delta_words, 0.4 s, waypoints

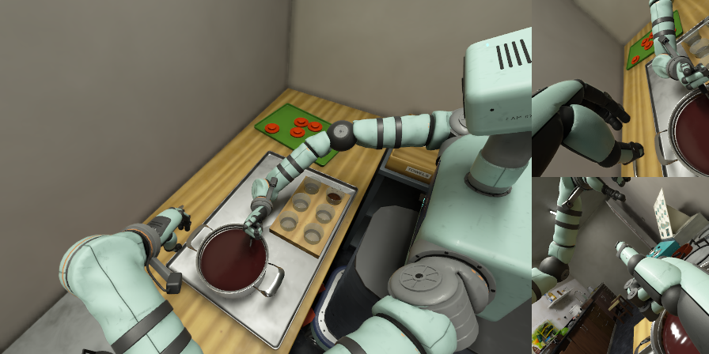R -10 591 296, 50 -14 -85, -86 -12 -49, 0, tips 54 80 67, 19 38 47, 4 38 45. L -180 464 243, -1 98 18, -18 17 -97, 27, tips 12 -19 105, 17 -58 105, 4 -59 105. Base. Camera 772, -1 76 65, 100 2 0

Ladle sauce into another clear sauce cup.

R up 42 tipaway 0t500500500i500502500m500502499 L right 0 close 1t500500500i499500500m500500500 B500500500
